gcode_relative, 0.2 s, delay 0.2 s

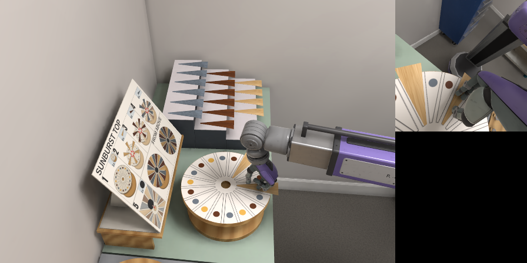R 586 -135 153, 42 0 -91, -91 -1 -42, 22, tips 15 29 122, 24 67 123, 6 66 123, -8 31 78, -18 32 71. Base. Camera 633 624 1109, 12 -71 -69, -99 -13 -4

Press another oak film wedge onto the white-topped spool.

G91 G1 X-14.3 Y-0.1 Z6.8 A0.0 B0.0 C0.0 S22.3
